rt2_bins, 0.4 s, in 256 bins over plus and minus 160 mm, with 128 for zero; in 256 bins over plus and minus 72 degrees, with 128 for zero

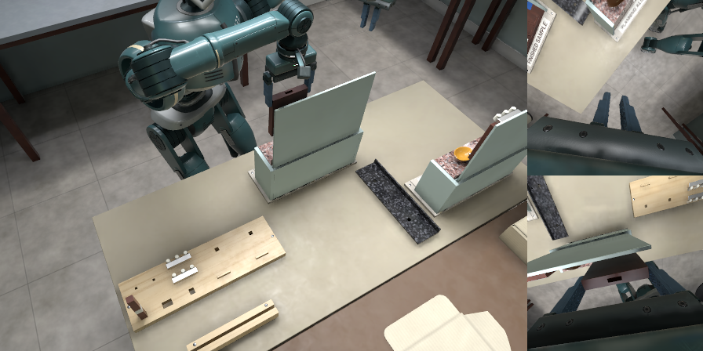R 380 -58 385, -1 0 -100, -43 -90 1, 101. L 398 343 380, 0 0 -100, -100 0 0, 18. Base. Camera 764 -686 1039, -35 48 -81, 81 59 0

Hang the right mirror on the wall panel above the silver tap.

0 145 131 116 128 128 128 34 128 128 128 128 128 128 213 128 128 128
